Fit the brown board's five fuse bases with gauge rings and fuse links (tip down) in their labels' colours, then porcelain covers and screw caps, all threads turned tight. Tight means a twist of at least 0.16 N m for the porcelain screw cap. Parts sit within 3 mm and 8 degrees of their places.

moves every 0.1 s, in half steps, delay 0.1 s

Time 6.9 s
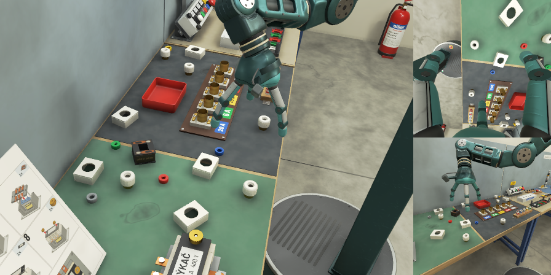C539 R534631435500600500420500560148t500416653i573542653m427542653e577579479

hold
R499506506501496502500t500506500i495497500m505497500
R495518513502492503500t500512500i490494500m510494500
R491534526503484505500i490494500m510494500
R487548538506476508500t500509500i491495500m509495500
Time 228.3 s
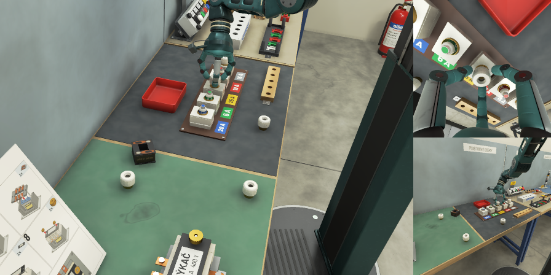C539 R521668537499600501482499598042t500470652i526515653m475515652e563584512

R497500499499390498500
R499500498500390500500
R499498498500390500500
R501500497502390499500
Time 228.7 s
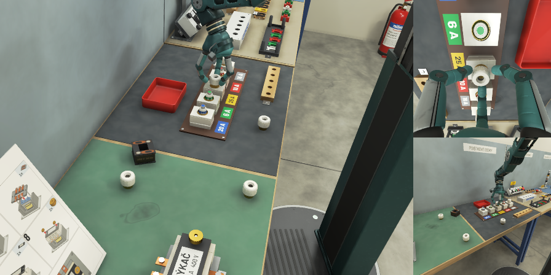C539 R520668537499600500415500553043t500470652i526515653m474515652e552577512

R502500499502390499500
R502500499502390499500
R500500500500390500500
R502500499500390500500
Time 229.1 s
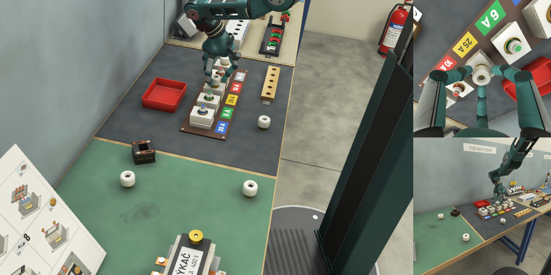C539 R520667536499600500404499472043t500470652i526515653m474515652e557586501

R502500499502392499500
R501500497502390499500
R501500497500390500500
R502502499500390500500
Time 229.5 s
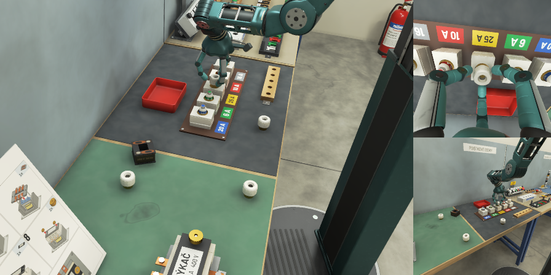C539 R520667536500600500456500410043t500470652i526515653m474515652e570595492

R503502501500392500500
R502500499500392500500
R502500499501394502500
R501500502501402502500
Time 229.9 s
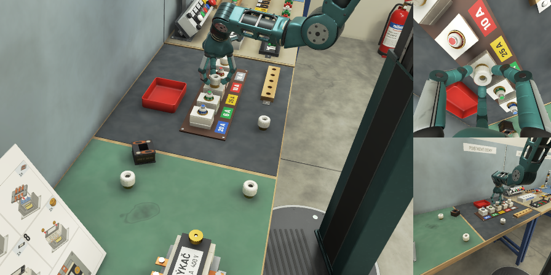C539 R520667536501600500536500407043t500470652i526515653m474515652e583600487

R501500502500412500500
R501500502501442502500
R501502502501476502500
hold
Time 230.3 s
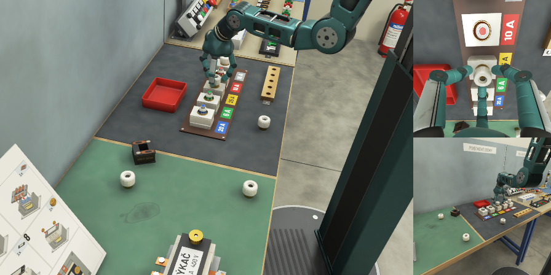C539 R520667536500600501572501431043t500470652i526515653m474515652e587601486

R500500500
Rt500502500i498499500m501500500
Rt500505500i495497500m504498500
R500500500500502500500
R500500500500508500500t500505500i495497500
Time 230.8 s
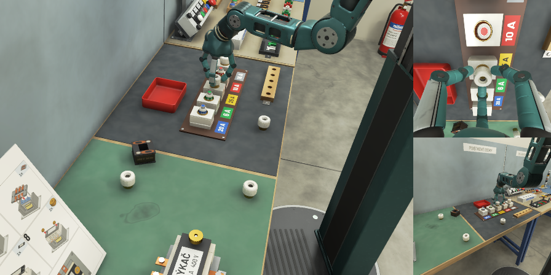C539 R520667536500600500572500430036t500474652i523513653m477513652e587601486

R500500500500512500500t500505500i499499499m504498500
R499500498500520500500t500505500m501499500
R499500498500530500500t500502499i496497498m502499499
R499500498499554498500t500506497i488493496m508496497
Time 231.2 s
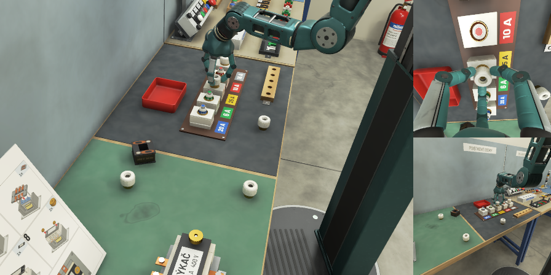C539 R520667536500600500560501420032t500477653i522513653m478513652e586600486

R502500499499582498500t500510494i482490492m514492493
R499500498500600500500t500513494i482490491m515491492
R497500499500606500500i483490492m514492493
R497500499500610500500
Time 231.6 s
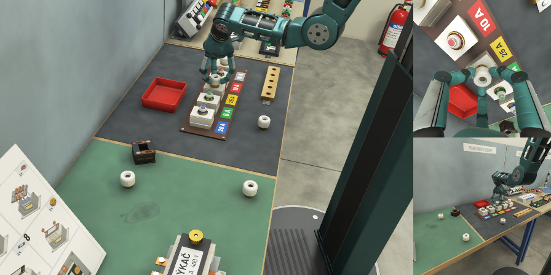C539 R521668536500600499495499400029t500478652i520512652m480512651e577598489

R497500499500612500500
R497500499500612500500
R497500499500610500500
R497500499500610500500
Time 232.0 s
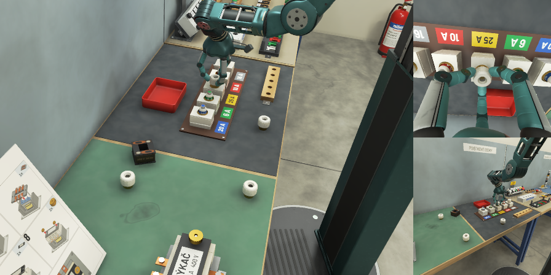C539 R521668536499600500423500437029t500478652i520512652m480512651e564591496

R496500501499612498500
R496500501497610499500
R496500501498610501500
R496498501498612501500
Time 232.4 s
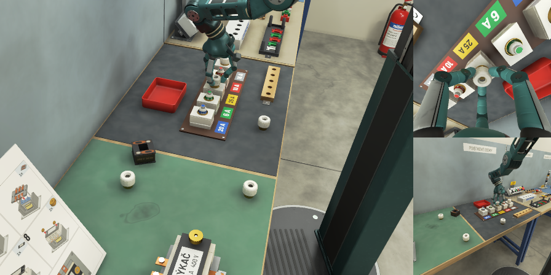C539 R521668536500600501401500514029t500478652i520511652m480512651e553580507

R497498502498612501500
R497500502498612501500
R497500502499612503500
R498500504499612503500
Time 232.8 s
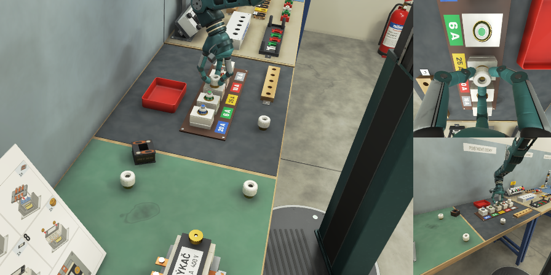C539 R521668536501600501445500583029t500478652i520511652m480512651e555578514

R498500504499612503500
R498500504499612503500
R499500503499612503500
R499500503501612502500
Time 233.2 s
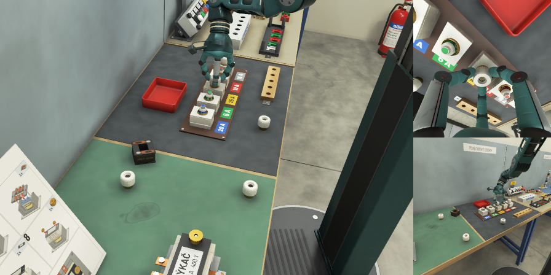C539 R521668536501600500524500597029t500478652i520511652m480512651e569589509

R499500503501612502500
R499500503501612504500
R499500503501612504500
R499500503501612502500
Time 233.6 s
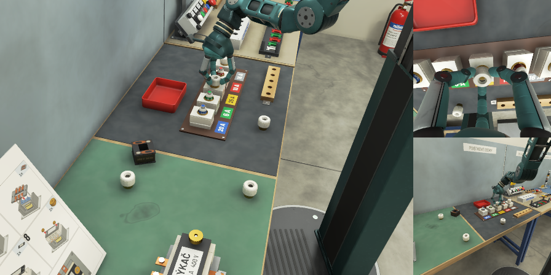C539 R521668536501600500588499547029t500478652i520511652m480512651e580597498

R500500500501612502500
R500500500501606502500
R500500500501596502500
R500500500503582501500
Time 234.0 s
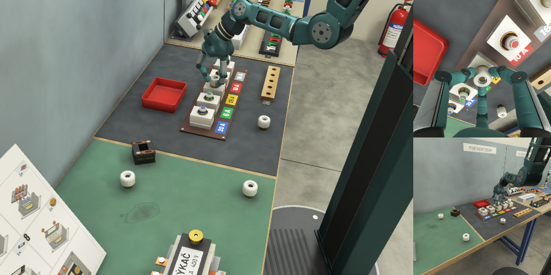C539 R521668536501600499596499471029t500478652i520511652m480512651e587600489

R500498500501548502500
R498498501501516502500t500510496i487491494m511493495
Rt500508497i489493495m508495497
Ri489493495
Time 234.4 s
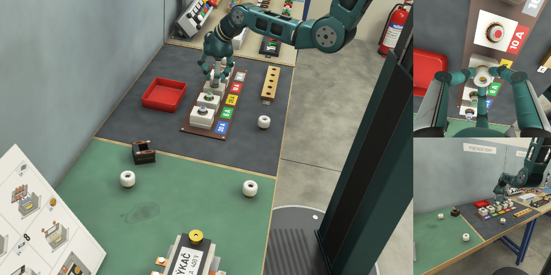C539 R521668536500600500587500451029t500478652i520512652m479512652e587600487

Rt500506498i492495497m506496498
Rt500502499i498498499m502499499
R500500500500494500500t500499500i501500500m500500499
R500500500500476500500t500499500m499500500
R500500500500458500500t500498500i501501500m499501500
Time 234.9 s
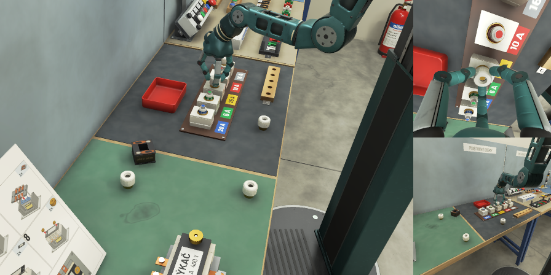C539 R520668536500600500591500459033t500476652i522513653m478513652e587600488

R500500500500434500500t500498500i502501500m498501500
R500500500500412500500t500496500i503502500m497502500
R500500500500400500500
R499500503500394500500t500497500i503501499
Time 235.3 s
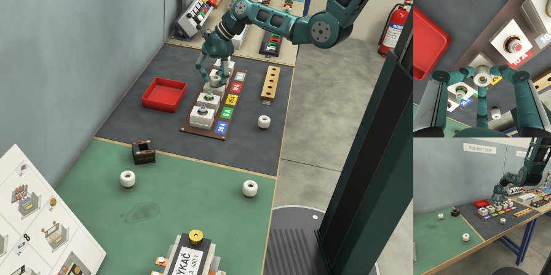C539 R521668536501600501598499518039t500473652i524514653m476514652e584599493

R499500503498390501500
R498500501498390501500t500499500
R498500501500390500500t500499500
R500500500501390497500
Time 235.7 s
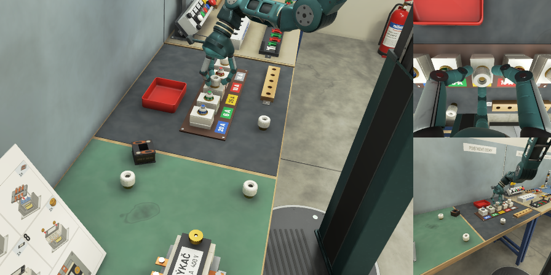C539 R520668536499600501553500585042t500471652i526515652m475515652e574593505

R500498500499390498500
R500498500499390498500
R499500498500390500500
R499500498500390500500
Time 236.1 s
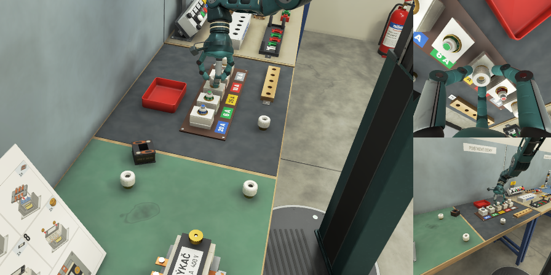C539 R520669536500600500473499596042t500470652i526515652m475515652e560582513

R500498500500390500500
R499498498500390500500
R499500498501390497500
R499500498501390497500
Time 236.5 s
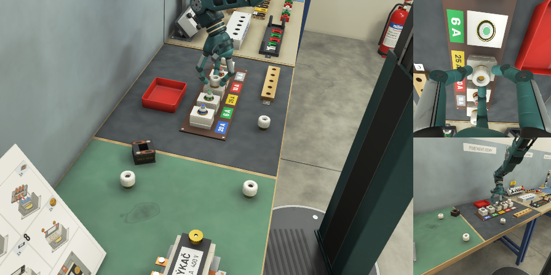C539 R520669536500600500410500544042t500470652i526515652m475515652e551576512

R499498498500390500500
R502500499500390500500
R502500499502390499500
R502500499503390501500
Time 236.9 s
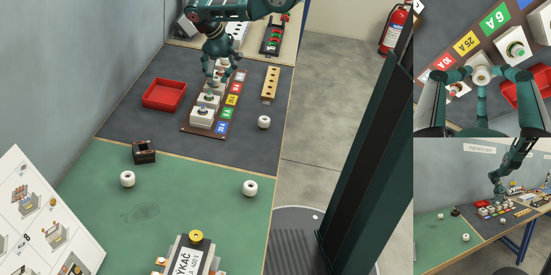C539 R520668536500600500407500463043t500470652i526515652m475515652e557586500

R502500499500390500500
R502500499500390500500
R502500499500390500500
R502502499500390500500
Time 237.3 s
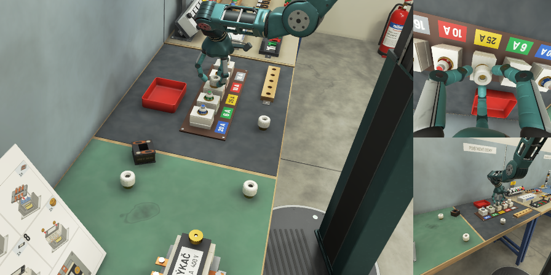C539 R520668536500600499465499406043t500470652i526515652m475515652e572596491

R502502499501390502500
R502500499501390502500
R502500499500398500500
R500500500500408500500
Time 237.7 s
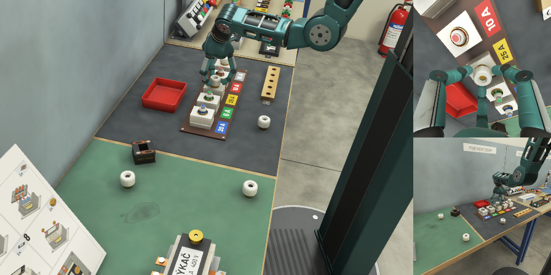C539 R520668536501600500544499410043t500470652i526515652m475515652e584600487

R501500502501426502500
R501500502501460502500
R501502502
hold
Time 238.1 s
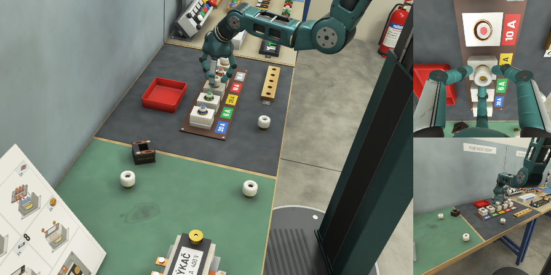C539 R520668536500600500572500430043t500470652i526515652m475515652e587601487

R500500500500500500500
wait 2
R500500500500502500500t500504500i497498500m503498500
R500500500500504500500
R500500500500506500500t500504500i497498500
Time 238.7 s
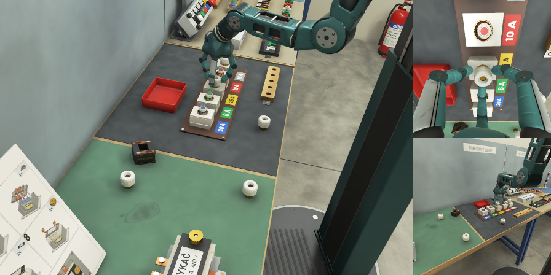C539 R520668536500600500571500430040t500472652i525514652m476514652e587601486

R500500500500512500500t500504500i497498500m503498500
R500500500500524500500t500504500i497498500m503498500
R500500500500536500500t500504500i499500500m504498500
R500500500499560498500t500501499i498499499m502499499
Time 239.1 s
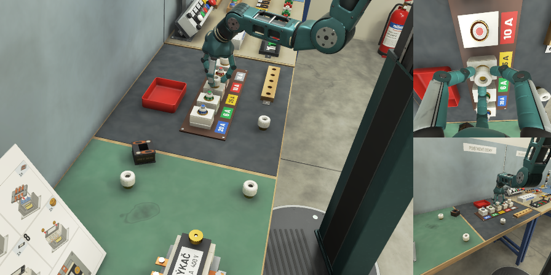C539 R520668536500600500561500421033t500476652i522513652m478512652e586600486

R502500499499584498500t500506497i491495496m508496496
R500502500500598500500t500511495i486492493m513493493
R497502499500606500500t500513495i485491493m515491493
R497500499500610500500
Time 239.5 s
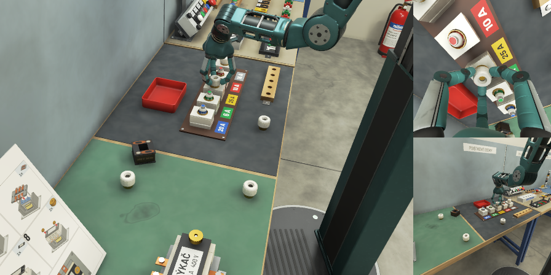C539 R521669536500600499501499400030t500477652i520512651m480512651e576598489

R497500499500610500500t500512495
R497500499500610500500
R497500499500610500500
R497500499500612500500
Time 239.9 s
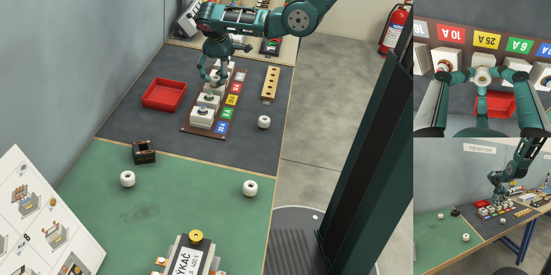C539 R521669536500600500427500432029t500477652i520512651m480511651e562590496

R497500499498612501500
R497500499498612501500
R497500499498608501500
R497498499498578501500
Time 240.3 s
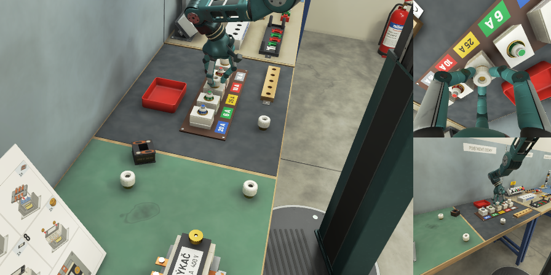C539 R521669536500600501400500508029t500477652i520512651m480511652e552579508

R498498501497534502500
hold
hold
Rt500508497i491494496m509494496
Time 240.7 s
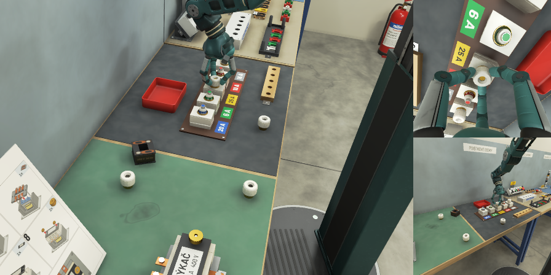C539 R521669536500600500405500532029t500477652i520512651m480511652e551577510

R497500499500494500500t500502499i498499499m502499499
R497500499500478500500t500499500i501500500m499500500
R497500499500456500500t500499500i501501500m499501500
R497500499500426500500t500499500i502501500m498501500
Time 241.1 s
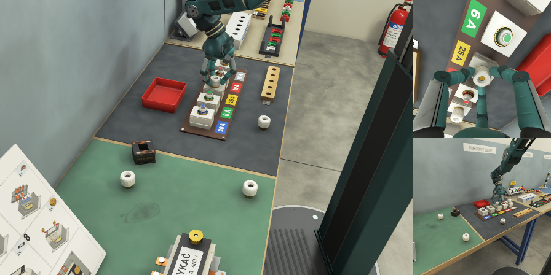C539 R521669536500600500402500521032t500475652i521512652m479512652e551578508

R497500499500402500500t500498500i502501500m498501500
R500500500501392502500t500498499i503502500m497502500
R502500499500390500500i502501500m498501500
R503500498500390500500i501500500
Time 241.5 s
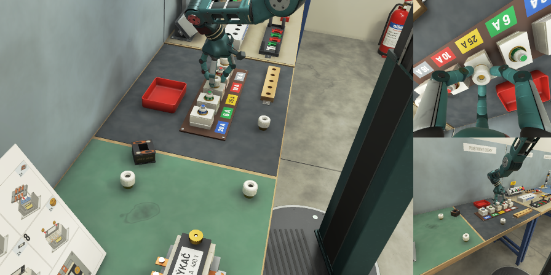C539 R520669536499600500413499450038t500472652i524514652m477513652e561589497

R502500499500390500500t500499500m499501500
R502502499500390500500i501500500m498501500
R502502499501390502500t500499501i501501501
R502502499501390502500t500499501
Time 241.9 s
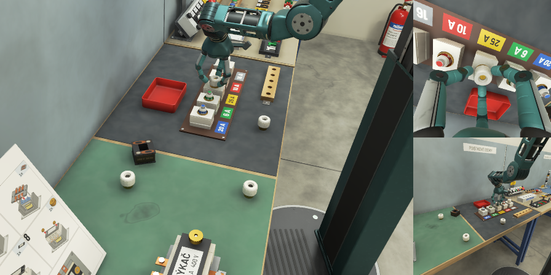C539 R520669536500600499479499402040t500472652i524514652m475514652e576597489

R502500499500392500500
R502500499500400500500t500499500
R500500500501408502500
R501500502501432502500
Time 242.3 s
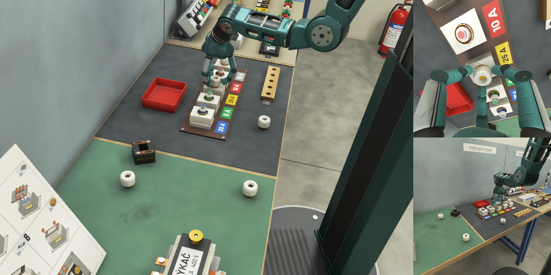C539 R520669536501600499554499416042t500470653i526515653m475515652e585600487

R501500502501468502500
hold
hold
Rt500503500i497499500m502499501
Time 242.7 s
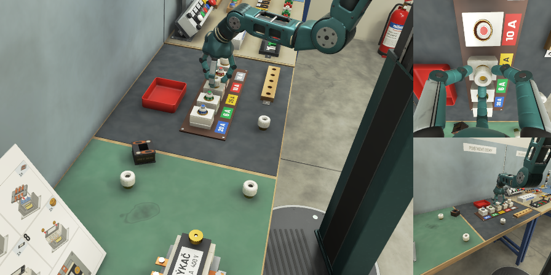C539 R520669536499600500571500430043t500470652i526515653m475515652e587601486

R501500502500502500500t500505500i496497500m503498501
R501500502500508500500t500505500m504498500
R500500500500514500500t500505500i495497500m505497500
R499500498500526500500t500505500i495497500m505497500
R499500498499540498500t500505500i499500500m501500500
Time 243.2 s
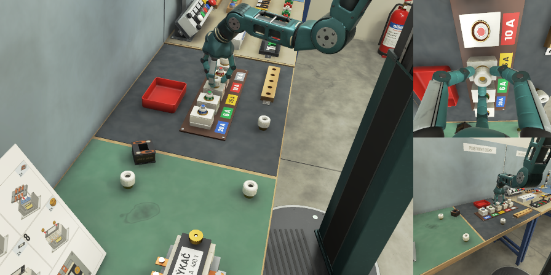C539 R521669536499600500565500424033t500476653i522512653m478513653e586600486

R499500498499566498500t500503499i496497498m504498498
R499502498500588500500t500507497i489494495m510494495
R499502498500602500500t500512494i483490491m516491492
R499500498500608500500t500513494i482490491m517490492
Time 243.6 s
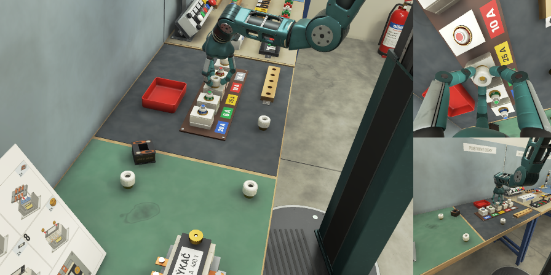C539 R521669536500600500517500401030t500477653i521512653m479512652e579599488

R497500499500612500500
R497500499499610498500
R497500499499594498500
R497500499499576498500
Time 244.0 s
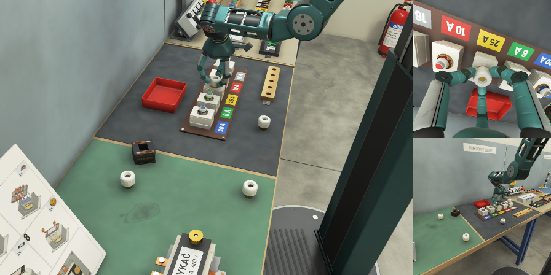C539 R521669536499600500440500420029t500478652i520512652m480511652e566593494

R497498499500566500500
R497498499500562500500
R497500499498562501500
R497500499498564501500
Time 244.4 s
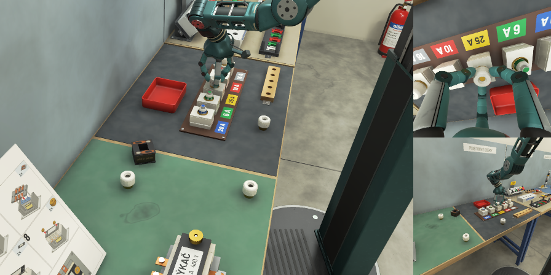C539 R521669536500600501409500458029t500478652i520512652m480511652e558587500

R497498499497562499500
R497500499497562499500
R496500501498564501500
R497498499498562501500
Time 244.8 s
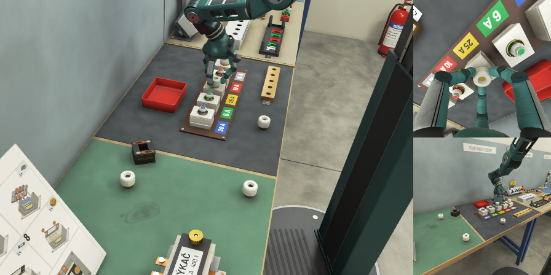C539 R521669536501600500400501503029t500477652i520512652m480512652e552579507

R497498499498544501500
hold
hold
R498500501t500512495i486491493m513492493
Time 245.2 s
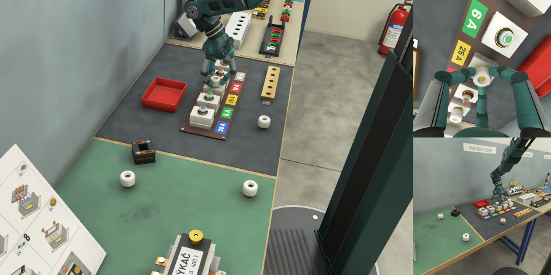C539 R521669536501600500404500528030t500477652i520512652m480512652e550576510

R498500501501498502500t500505498i494496498m506497498
R498500501500484500500t500499500i501500500m499500500
R498500501500466500500t500499500m499501500
R497500499500434500500t500499500i501501500m498501500
